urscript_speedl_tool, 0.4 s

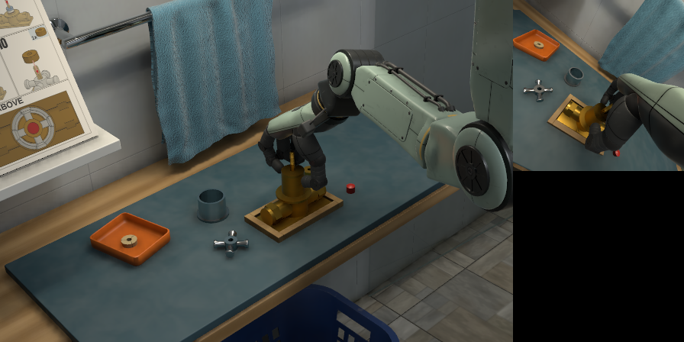R 24 729 1134, 0 100 0, -67 0 74, 30, tips 22 23 129, 22 90 130, 8 53 90, -13 49 80. Camera 814, -3 53 85, 100 6 0

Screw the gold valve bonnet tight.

speedl(in_tool([0.001, 0.004, 0.000, -0.01, -0.01, -1.03]), a=5)
rq_move(190)
set_thumb([0.000, 0.000, 0.000])
set_index([0.000, 0.000, 0.000])
set_middle([0.000, 0.000, 0.000])
set_ring([0.000, 0.000, 0.000])
